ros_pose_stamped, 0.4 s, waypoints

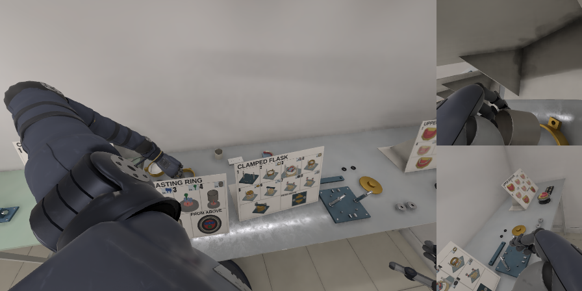R 430 -254 361, 41 73 -55, 86 -51 -2, 96, tips 15 -12 123, 21 106 124, 4 106 125, -13 107 122, -28 104 102. L 271 454 126, 34 -1 -94, 1 100 0, 33, tips 15 -14 124, 16 -78 126, 7 -45 63, -10 -43 56, -22 -42 51. Base. Head 41 49. Camera 109 52 787, 50 43 -75, 66 -75 0
right_pose: {position: {x: 0.4302, y: -0.2537, z: 0.3607}, orientation: {x: -0.766, y: -0.432, z: -0.408, w: 0.245}}
right_gripper: {position: 0.0960}
right_thumb: {thumb_x: 0.0149, thumb_y: -0.0120, thumb_z: 0.1231}
right_index: {index_x: 0.0211, index_y: 0.1056, index_z: 0.1242}
right_middle: {middle_x: 0.0039, middle_y: 0.1063, middle_z: 0.1253}
right_ring: {ring_x: -0.0125, ring_y: 0.1067, ring_z: 0.1216}
right_little: {little_x: -0.0281, little_y: 0.1044, little_z: 0.1022}
left_pose: {position: {x: 0.2713, y: 0.4540, z: 0.1257}, orientation: {x: 0.006, y: 0.985, z: -0.003, w: 0.174}}
left_gripper: {position: 0.0332}
left_thumb: {thumb_x: 0.0152, thumb_y: -0.0135, thumb_z: 0.1245}
left_index: {index_x: 0.0156, index_y: -0.0784, index_z: 0.1256}
left_middle: {middle_x: 0.0067, middle_y: -0.0450, middle_z: 0.0627}
left_ring: {ring_x: -0.0099, ring_y: -0.0428, ring_z: 0.0559}
left_little: {little_x: -0.0217, little_y: -0.0415, little_z: 0.0513}
base: {forward: 0.0000, left: 0.0000, turn_left: 0.000}
head: {pan: 0.720, tilt: 0.852}

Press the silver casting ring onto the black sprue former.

right_pose: {position: {x: 0.4305, y: -0.2537, z: 0.3606}, orientation: {x: -0.766, y: -0.432, z: -0.408, w: 0.244}}
left_pose: {position: {x: 0.2013, y: 0.5352, z: 0.1119}, orientation: {x: -0.068, y: 0.982, z: 0.007, w: 0.176}}
left_gripper: {position: 0.0187}
left_thumb: {thumb_x: 0.0161, thumb_y: -0.0338, thumb_z: 0.1215}
left_index: {index_x: 0.0173, index_y: -0.0583, index_z: 0.1218}
left_middle: {middle_x: 0.0067, middle_y: -0.0450, middle_z: 0.0626}
left_ring: {ring_x: -0.0100, ring_y: -0.0431, ring_z: 0.0557}
left_little: {little_x: -0.0210, little_y: -0.0406, little_z: 0.0521}
head: {pan: 0.718, tilt: 0.851}
